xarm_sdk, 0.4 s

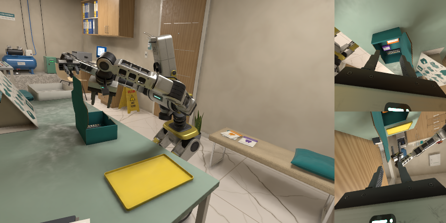R 570 -189 308, -2 97 -26, -100 -2 0, 41. L 519 172 224, -1 -43 -90, 90 -40 18, 56. Base. Camera 748 975 476, -57 -76 -31, -82 57 10
right.set_servo_cartesian([570.5, -189.3, 307.9, -179.9, 75.2, -88.9])
right.set_gripper_position(313)
left.set_servo_cartesian([519.2, 171.6, 223.8, 168.6, 23.0, 61.2])
left.set_gripper_position(432)
base.move(0.0, 0.0, 0.0)

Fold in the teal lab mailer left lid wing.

right.set_servo_cartesian([576.4, -134.4, 294.5, -180.0, 75.2, -89.1])
left.set_servo_cartesian([570.2, 183.3, 232.7, 178.2, 34.9, 88.1])
base.move(-0.1, 0.0, 0.0)
